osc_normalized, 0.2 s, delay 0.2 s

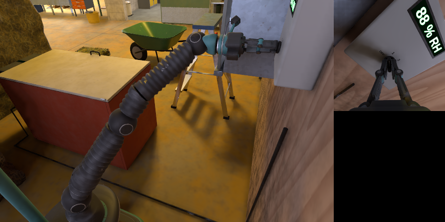R 480 -625 1180, 2 -100 4, -59 2 81, 9. Camera -204 -577 1420, 72 34 -61, 39 -92 -5

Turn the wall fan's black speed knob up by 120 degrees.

[0.001, -0.002, 0.001, 0.028, -0.639, 0.035, 1.00]
